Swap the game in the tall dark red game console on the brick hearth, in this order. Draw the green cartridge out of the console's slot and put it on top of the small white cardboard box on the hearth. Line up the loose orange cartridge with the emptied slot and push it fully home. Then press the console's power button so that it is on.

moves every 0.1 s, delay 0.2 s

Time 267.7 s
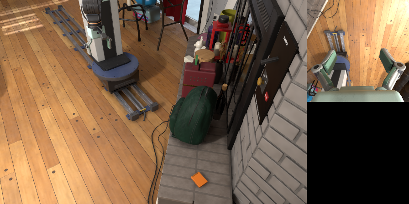C544 R431652503500600500418500443096e429595528

hold
B500500505
B500500517
B500500533
B500500549
B500500561
B500500569
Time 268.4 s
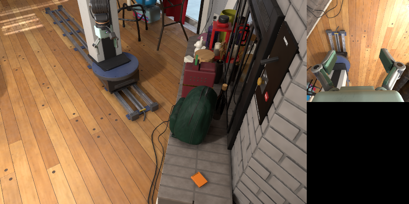C544 R443653504500600500422500438096e437595529

B500500571
B500500568
B500500561
B500500550
B500500536
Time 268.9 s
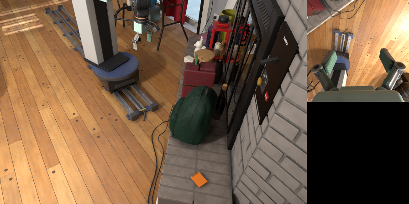C544 R489653518500600500439500420096e476595540

B500500519
hold
hold
hold
hold
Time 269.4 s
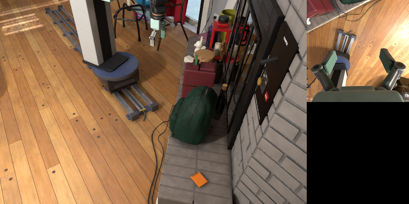C544 R505653526500600500447500415096e494595548

hold
R500501500
R500505500e500505500
R500510500e500510500
R500516500e500516500
R500521500e500521500
R500527500e500527500
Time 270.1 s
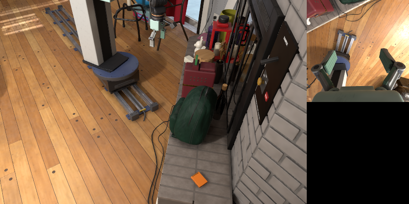C544 R505654526500600500447500415096e493596548

R500532500e500532500
R500534500e500534500
R500534500e500534500
R500533500e500533500
R500533500e500533500
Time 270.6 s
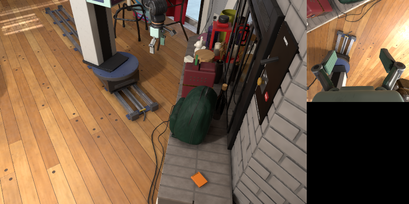C544 R505665526500600500447500415096e493607548

R500532500e500532500
R500531500e500531500
R500530500e500530500
R500529500e500529500
R500528500e500528500
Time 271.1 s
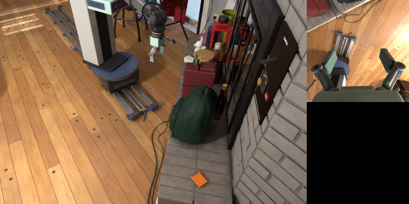C544 R505678526500600500447500415096e493620548

R500528500e500528500
R500527500e500527500
R500527500e500527500
R500527500e500527500
R500527500e500527500
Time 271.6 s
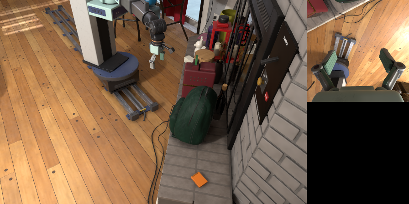C544 R505689526500600500447500415096e493631548

R500527500e500527500
R500527500e500527500
R500527500e500527500
R500526500e500526500
R500526500e500526500
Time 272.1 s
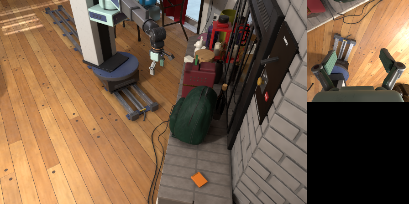C544 R505700526500600500447500415096e493642548

R500525500e500525500
R500525500e500525500
R500524500e500524500
R500523500e500523500
R500520500e500521500
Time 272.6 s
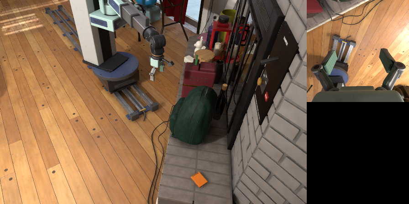C544 R505710526500600500447500415096e493652548

R500515500e500516500
R500509500
hold
hold
hold
